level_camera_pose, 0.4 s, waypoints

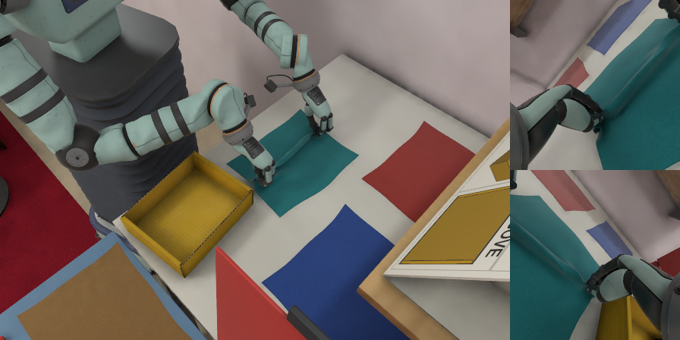R 6 750 518, 1 100 -1, 70 -2 -71, 0, tips 12 38 102, 17 47 104, 3 47 104. L 142 760 665, 2 100 -2, -70 3 71, 0, tips 14 -40 102, 18 -49 105, 3 -45 103. Base. Camera 780, -1 81 58, 100 1 0
R501688380501600499570498429000t500500500i500500500m500500500 L536690416502600498430503571000t500500500i500500500m500500500 B500500500

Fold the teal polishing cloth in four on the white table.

Rt506532479i499478488m501491495 L536688416501600498430502571000t504471480i498525487m500509496
